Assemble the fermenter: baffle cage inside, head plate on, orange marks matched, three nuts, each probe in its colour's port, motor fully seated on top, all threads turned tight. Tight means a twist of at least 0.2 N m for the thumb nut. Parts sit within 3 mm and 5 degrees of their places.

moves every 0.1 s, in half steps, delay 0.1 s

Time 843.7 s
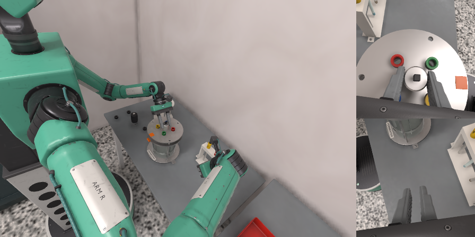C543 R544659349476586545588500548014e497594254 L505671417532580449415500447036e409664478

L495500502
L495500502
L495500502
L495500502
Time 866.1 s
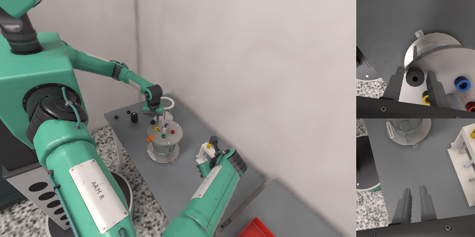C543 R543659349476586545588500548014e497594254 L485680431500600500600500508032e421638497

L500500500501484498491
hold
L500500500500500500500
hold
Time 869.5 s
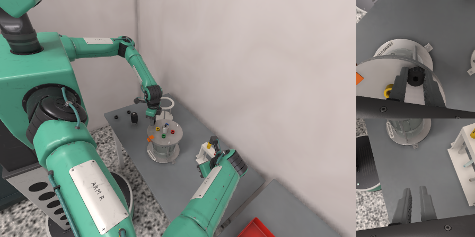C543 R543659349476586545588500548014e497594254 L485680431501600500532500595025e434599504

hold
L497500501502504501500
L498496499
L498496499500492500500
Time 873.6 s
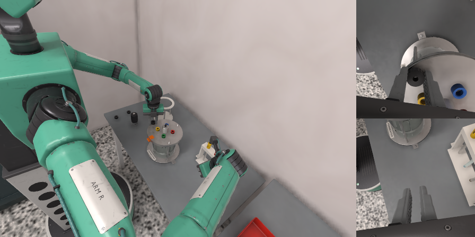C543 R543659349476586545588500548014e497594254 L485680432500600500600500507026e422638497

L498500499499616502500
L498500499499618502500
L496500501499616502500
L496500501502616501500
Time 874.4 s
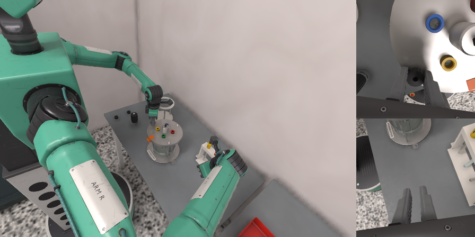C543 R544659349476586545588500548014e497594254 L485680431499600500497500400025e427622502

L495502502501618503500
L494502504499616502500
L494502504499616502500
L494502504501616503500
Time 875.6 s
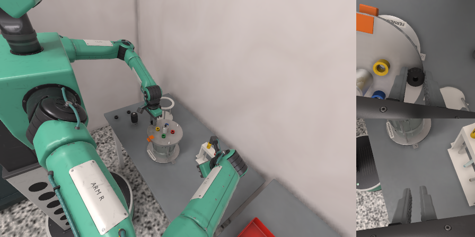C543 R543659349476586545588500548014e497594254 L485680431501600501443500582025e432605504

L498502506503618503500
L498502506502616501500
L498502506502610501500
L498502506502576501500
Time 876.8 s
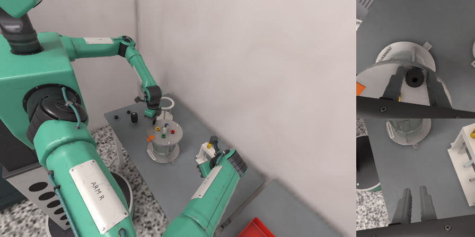C543 R543659349476586545588500548014e497594254 L485680431500600501530499595036e434599503

L497498501501384498500
L497498501501384498500e496518501
L497498501501382498500
L498498499499382497500
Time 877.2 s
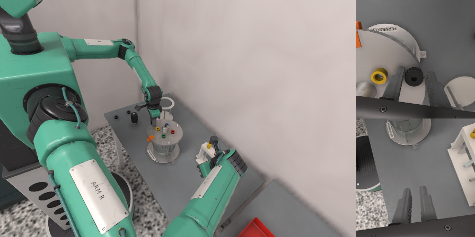C543 R543659349476586545588500548014e497594254 L485680432500600502441498581036e433604504

L498498499499382497500
L496500501501384498500
L497498501501382498500
L497498501501382498500
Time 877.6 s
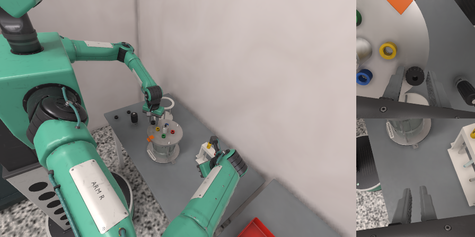C543 R543659349476586545588500548014e497594254 L485680432499600502402499521036e432608504

L497498501501382498500
L496500499501384498500
L498498499501384498500
L498498499501384498500e492524497
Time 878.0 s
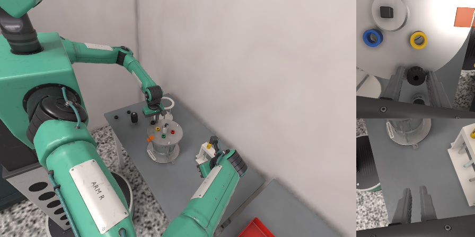C543 R543659349476586545588500548014e497594254 L485680431499600501419500441036e430614503

L497498501501384498500
L496500499501384498500
L498498499501382498500
L498498499501382498500
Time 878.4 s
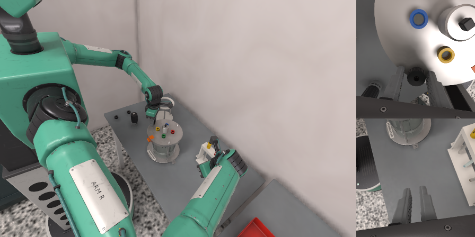C543 R543659349476586545588500548014e497594254 L485680431498600501489500401036e428619503

L497498501501382498500
L498498499501382498500
L498498499501382498500
L498498499501384498500
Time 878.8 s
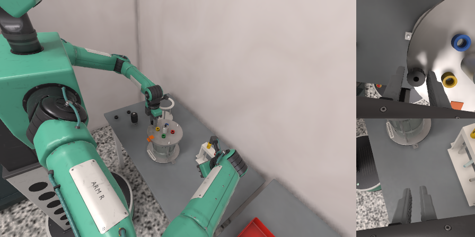C543 R543659349476586545588500548014e497594254 L485680431499600500574501433036e425629501

L497498501501384498500
L497498501501384498500
L498500499501390498484e491532484
L498500499501424498500
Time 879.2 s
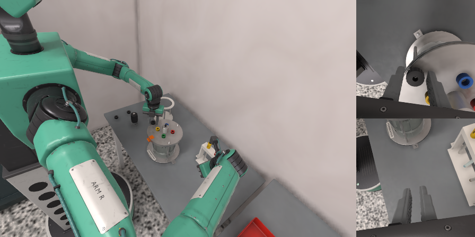C543 R543659349476586545588500548014e497594254 L485680431500600500600500508036e422636498

L497498501500458500500
L497498501500484500500
hold
hold
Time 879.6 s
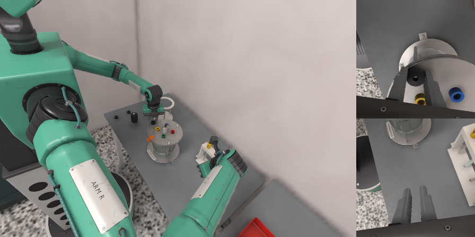C543 R543659349476586545588500548014e497594254 L485680431500600501596500527026e421638497

hold
hold
L499498502499500497490
hold
hold
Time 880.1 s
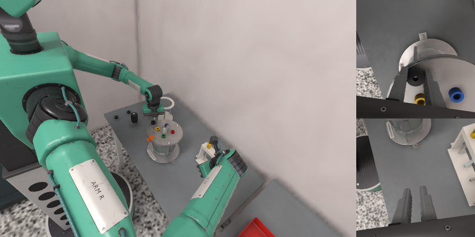C543 R543659349476586545588500548014e497594254 L485680431500600500596500527026e421638497

L499498502500544500500
L499498502500590500500
L497500501500612500500
L497500501500612500500
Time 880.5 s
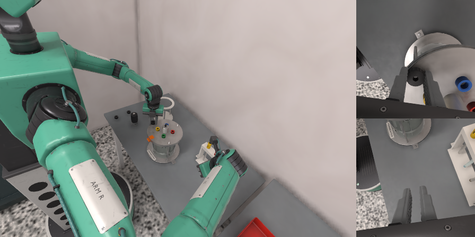C543 R543659349476586545588500548014e497594254 L485680431500600500599500488025e422635498

L497500501500614500500
L497500501500614500500
L497500501500614500500
L497500501500612500500
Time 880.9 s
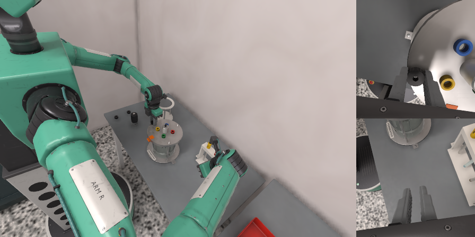C543 R543659349476586545588500548014e497594254 L485680431500600500551500414025e425625502

L497500501502610501500
L495500502502612501500
L495500502502612501500
L495500502502612501500
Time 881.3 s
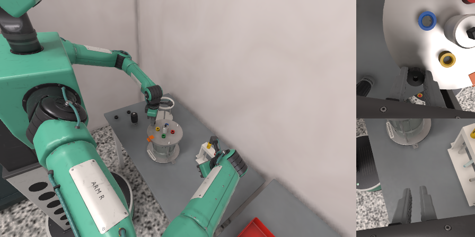C543 R544659349476586545588500548014e497594254 L485680431500600500474500403025e428619503

L495500502501612503500
L495502502501612503500
L497502503502610501500
L496502505500612500500
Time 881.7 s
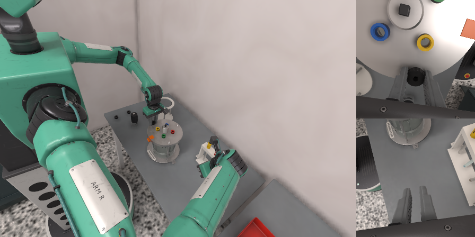C543 R543659349476586545588500548014e497594254 L485680431500600500413500451025e430613504

L496502505499612502500
L496502505501612503500
L496502505502610501500
L496502505502612501500
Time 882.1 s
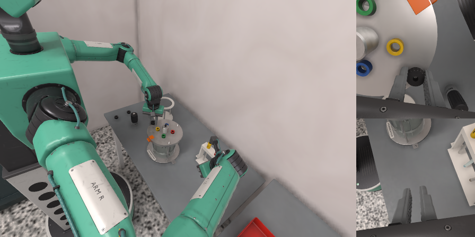C543 R543659349476586545588500548014e497594254 L485680431500600500404500529025e431608504

L496502505502612501500
L496502505502608501500
L496502505502596501500
L496502505502580501500
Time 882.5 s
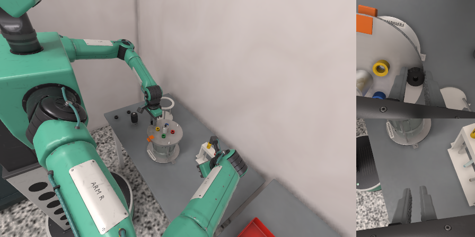C543 R543659349476586545588500548014e497594254 L485680431500600500444500583025e432604504

L496502505502574501500
L496502505502572501500
L494502504502572501500
L494502504502568501500
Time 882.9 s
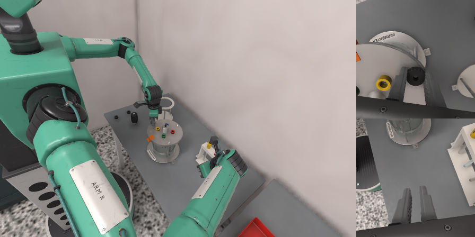C543 R544659349476586545588500548014e497594254 L485680431500600500497500600026e433601504

L494502504502546501500
hold
L497500503502502501504
hold
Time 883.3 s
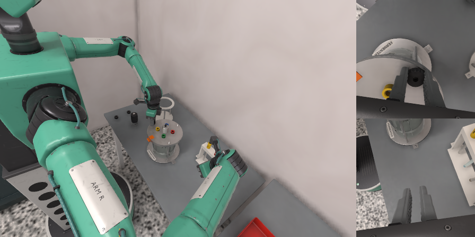C543 R543659349476586545588500548014e497594254 L485680431500600500517500599024e434600504

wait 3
L497500503502518501500
L497500503502536501500
L497500503502548501500
L496500505502546501500
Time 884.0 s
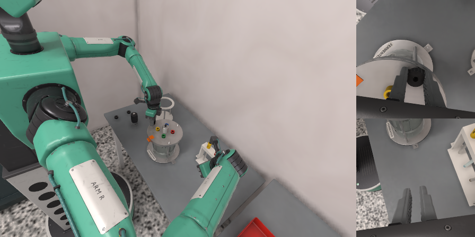C543 R544659349476586545588500548014e497594254 L485680431500600500528500596025e434599503

L497500503500532500490
hold
hold
hold
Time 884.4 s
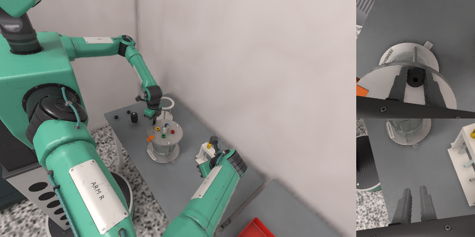C543 R543659349476586545588500548014e497594254 L485680431500600500547500588026e434598503

hold
hold
L499500504503502499510
hold
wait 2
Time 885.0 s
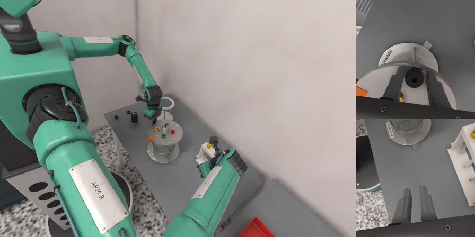C543 R544659349476586545588500548014e497594254 L485680432500600501548499588036e434598503

L496498499500476500500
L496498499500432500500
L497498501501398498500
L497498501501386498500
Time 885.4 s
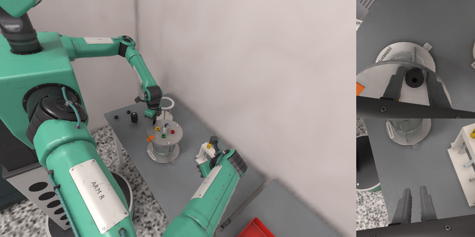C543 R543659349476586545588500548014e497594254 L485680431500600501529499596036e434599503

L496498501500384500500
L496498499500384500500
L498500499501384498500
L498500499501384498500
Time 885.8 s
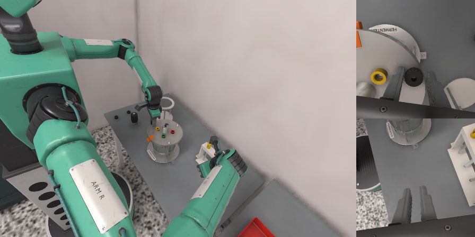C543 R543659349476586545588500548014e497594254 L485680432499600501449498586036e433604504

L497500501501382498500e493520502
L497498501501384498500
L497486501500406500512
L496468501500448500500
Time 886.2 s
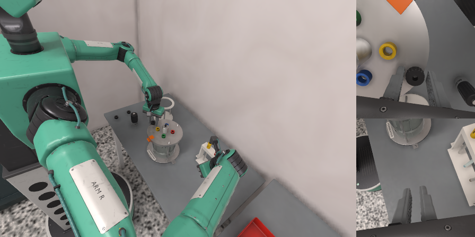C543 R543659349476586545588500548014e497594254 L485680432499600501402499521036e431608504

L494458506501476498500
L487462512501474498500
L477476523498466499500
L467488539498464499500
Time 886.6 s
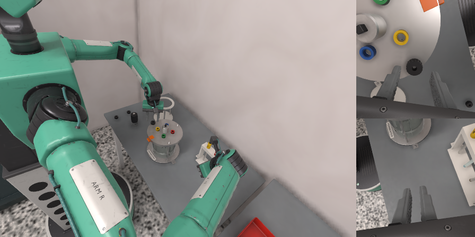C543 R544659349476586545588500548014e497594254 L484674433499600500400499490048e430606506

L457502555500464500500
L446516568500464500500
L439528574500466500500
L435534579500468500500
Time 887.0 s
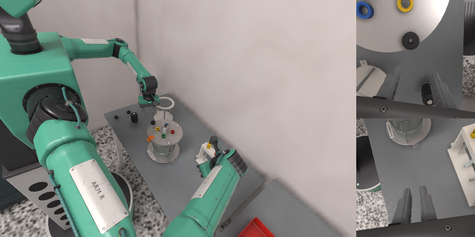C543 R543659349476586545588500548014e497594254 L476674443499600500406499465048e419607514

L437536579500468500500
L438540578500466500500e412506538
L439540574500464500500
L439540576500462500500
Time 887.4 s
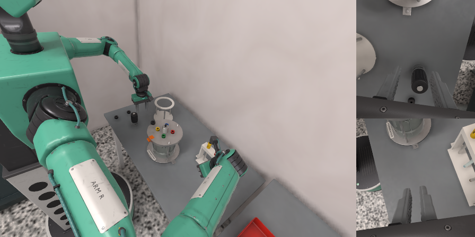C543 R543659349476586545588500548014e497594254 L462683461500600499419499441048e395609526

L439538576500464500500
L439538576500464500500
L438540578500466500500
L439544576500470500500
